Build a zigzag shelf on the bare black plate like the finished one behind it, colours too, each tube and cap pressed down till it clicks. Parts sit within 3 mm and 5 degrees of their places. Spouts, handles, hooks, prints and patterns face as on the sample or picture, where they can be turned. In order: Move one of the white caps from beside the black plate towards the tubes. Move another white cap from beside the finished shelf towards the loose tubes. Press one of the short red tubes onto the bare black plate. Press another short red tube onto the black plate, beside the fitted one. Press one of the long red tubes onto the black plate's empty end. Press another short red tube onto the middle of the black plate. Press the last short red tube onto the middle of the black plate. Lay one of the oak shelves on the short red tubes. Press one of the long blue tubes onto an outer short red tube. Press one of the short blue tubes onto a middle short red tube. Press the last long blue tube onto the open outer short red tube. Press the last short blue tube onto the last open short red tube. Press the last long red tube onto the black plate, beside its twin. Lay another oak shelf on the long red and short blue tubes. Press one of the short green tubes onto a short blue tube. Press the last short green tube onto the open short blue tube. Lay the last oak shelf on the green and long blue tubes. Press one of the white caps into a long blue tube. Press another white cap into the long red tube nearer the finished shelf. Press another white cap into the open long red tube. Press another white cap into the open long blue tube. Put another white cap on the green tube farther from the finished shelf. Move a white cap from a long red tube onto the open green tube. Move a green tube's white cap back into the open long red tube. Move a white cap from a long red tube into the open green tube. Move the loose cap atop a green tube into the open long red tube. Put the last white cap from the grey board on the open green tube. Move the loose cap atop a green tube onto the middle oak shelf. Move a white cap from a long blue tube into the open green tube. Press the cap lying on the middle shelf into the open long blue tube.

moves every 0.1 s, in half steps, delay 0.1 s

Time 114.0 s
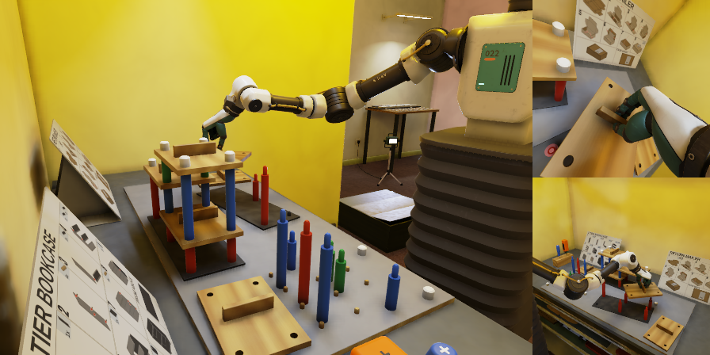C517 R461571540501600500403501526006t515534624i522555626m506555625r490543556l478542551e563535554

B502508496
hold
hold
hold
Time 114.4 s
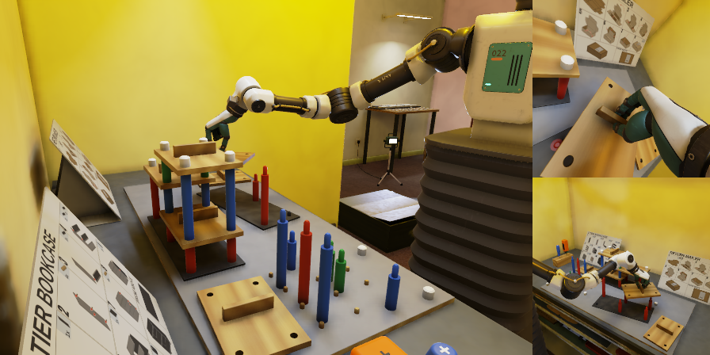C517 R463572540501600499404501527006t515534624i522555626m506555625r490543556l478542551e566535551

hold
hold
hold
hold
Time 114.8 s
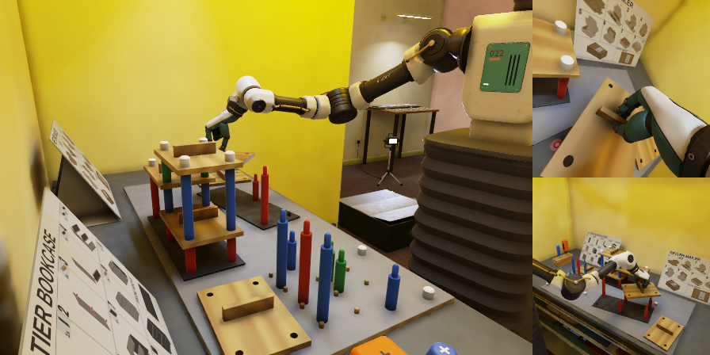C517 R463571539500600500404501527006t515534624i522555626m506555625r490543556l478542551e566535551

hold
hold
hold
R505494498500504500500
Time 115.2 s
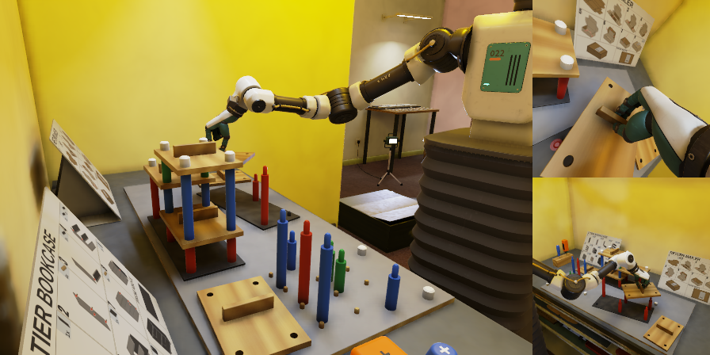C517 R463572540501600500404501527006t515534624i522555626m506555625r490543556l478542551e566535551

R507496499502508501500
R509498500502514501500
R512502502500520500500
R515504501499528502500
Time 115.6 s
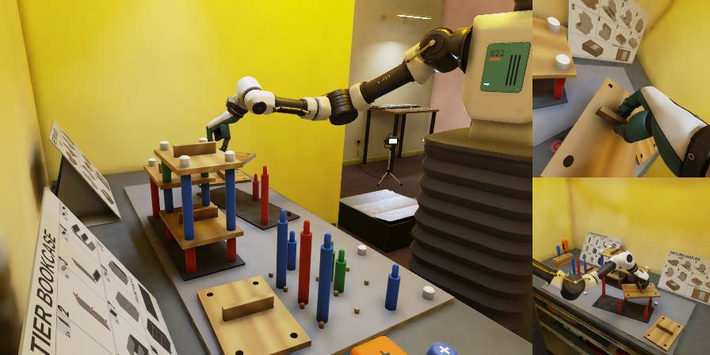C517 R464572540500600500406500534006t515534624i522555626m506555625r490543556l478542551e566536550

R519504503502534501500t502525490
R519506503502536501500
R519506503500536500500
R521510502500534500500
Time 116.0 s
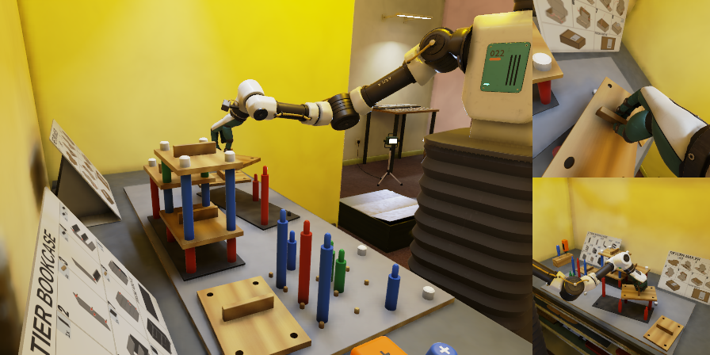C517 R467574541499600500417499556006t514534624i522555626m506556625r490543556l478542551e567539547

R521510502500534500500
R520512501500530500500
R515508501501524498500
R512506499501518498500
